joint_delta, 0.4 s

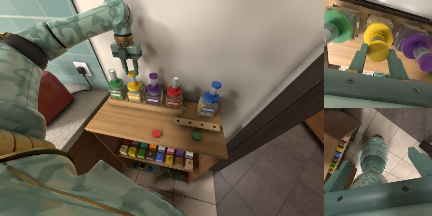R joints 160 74 -109 124 -116 151 -159, 300 -339 323, 0 -1 -100, -48 -87 1, 110. L joints 110 62 -88 93 141 -127 93, 496 378 197, 0 0 -100, 28 -96 0, 39. Torso joints 309. Base. Head 27 48. Camera 148 37 463, 59 31 -74, 46 -89 0

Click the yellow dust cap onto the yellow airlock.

R500501500500500500500500 L502498500496502497501515 B500500500 E500500
